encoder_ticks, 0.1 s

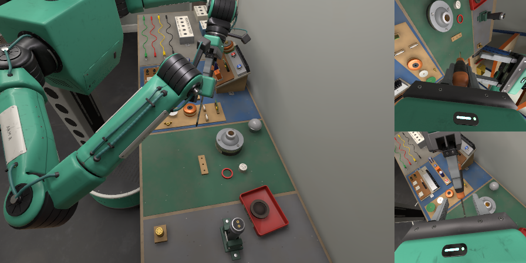R joints 77 45 -59 107 109 -74 -29, 560 -92 1061, 0 70 -71, 100 -1 0, 60. L joints 93 32 -81 103 109 -61 68, 560 -29 1046, 0 -66 -76, 0 -76 66, 29. Torso joints 560. Base. Camera 709 -579 1497, -19 59 -78, 95 32 0
2927,2554,1378,3261,3285,1201,1718,60,3109,2415,1124,3218,3287,1356,2826,29,560,0,0,2048

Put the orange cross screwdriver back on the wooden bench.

2924,2541,1370,3263,3270,1209,1728,60,3108,2415,1124,3218,3287,1356,2825,0,560,0,0,2048
